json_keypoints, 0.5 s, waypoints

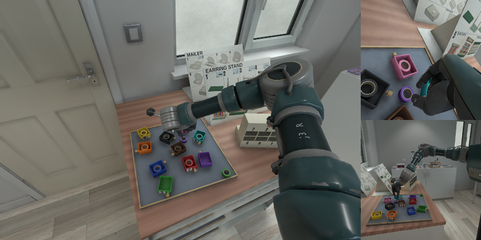R 586 -239 893, 5 -6 -100, 64 -77 8, 4, tips 15 33 124, 16 61 125, 7 43 74, -10 40 66, -21 39 59. Base. Head -23 42. Camera 131 -36 1427, 68 -28 -68, -39 -92 0
{"arm": {"points": [580.4, -231.6, 1012.5, 578.8, -229.7, 891.9, 594.0, -248.1, 893.8], "thumb": [14.9, 32.9, 124.1], "index": [15.9, 60.6, 125.3], "middle": [6.7, 43.0, 73.6], "ring": [-10.2, 40.3, 65.7], "little": [-21.3, 39.3, 59.2]}, "base": [0.0, 0.0, 0.000], "head": [-0.395, 0.738]}

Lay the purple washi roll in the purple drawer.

{"arm": {"points": [599.7, -254.3, 1013.0, 592.9, -244.7, 893.0, 607.4, -263.9, 893.1], "thumb": [15.1, 33.4, 124.1], "index": [15.8, 60.5, 125.3], "middle": [6.6, 43.3, 73.4], "ring": [-10.3, 40.4, 65.2], "little": [-20.9, 39.3, 59.3]}}
